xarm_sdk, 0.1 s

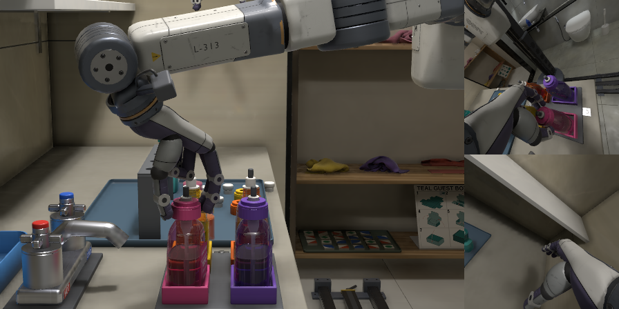R 569 -258 393, 0 0 -100, 100 0 0, 96, tips 15 -12 123, 21 106 124, 4 106 125, -13 107 122, -28 104 102. L 458 584 129, 1 0 -100, 69 73 1, 44, tips 18 -17 124, 23 -76 125, 6 -76 125, -10 -41 61, -22 -40 54. Base. Camera 244 1483 377, 16 -97 -19, -99 -17 0
right.set_servo_cartesian([568.9, -258.1, 393.5, 180.0, 0.0, 90.0])
right.set_gripper_position(850)
right.move_thumb(15.0, -12.0, 123.1)
right.move_index(21.1, 105.6, 124.2)
right.move_middle(4.0, 106.3, 125.3)
right.move_ring(-12.5, 106.7, 121.6)
right.move_little(-28.1, 104.4, 102.2)
left.set_servo_cartesian([458.2, 583.8, 128.6, 179.5, 0.5, 136.6])
left.set_gripper_position(393)
left.move_thumb(17.7, -16.6, 124.4)
left.move_index(22.8, -76.3, 125.4)
left.move_middle(5.6, -75.7, 125.1)
left.move_ring(-10.3, -41.1, 60.6)
left.move_little(-21.7, -39.9, 54.4)
base.move(0.0, 0.0, 0.0)

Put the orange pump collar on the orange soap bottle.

right.set_servo_cartesian([568.9, -258.1, 393.4, 180.0, 0.0, 90.0])
right.move_thumb(14.9, -12.0, 123.1)
left.set_servo_cartesian([458.2, 583.8, 135.5, 179.5, 0.5, 136.6])
left.set_gripper_position(435)
left.move_thumb(15.8, -15.0, 124.4)
left.move_index(23.8, -79.3, 125.4)
left.move_middle(6.6, -79.7, 125.1)
left.move_ring(-10.4, -40.9, 61.8)
left.move_little(-20.7, -38.9, 58.4)
base.move(0.0, -0.1, 0.0)
